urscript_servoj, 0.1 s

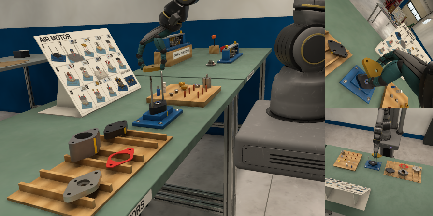R joints -28 -11 -27 129 -10 24 8, 442 11 168, 0 1 -100, 100 1 0, 46, tips 13 11 105, 18 69 105, 3 69 106. Torso joints 562. Base. Camera 50 783 306, 41 -86 -29, -91 -42 -5
servoj([-0.4915, -0.1868, -0.4723, 2.2560, -0.1801, 0.4126, 0.1351])
rq_move(110)
set_thumb([0.013, 0.011, 0.105])
set_index([0.018, 0.069, 0.105])
set_middle([0.003, 0.069, 0.106])
set_torso([0.562])
set_base([0.000, 0.000, 0.0000])

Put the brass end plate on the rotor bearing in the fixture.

servoj([-0.5464, -0.1241, -0.6549, 2.2313, 0.0205, 0.3655, -0.1554])
rq_move(157)
set_thumb([0.014, 0.031, 0.101])
set_index([0.018, 0.055, 0.104])
set_middle([0.004, 0.061, 0.104])
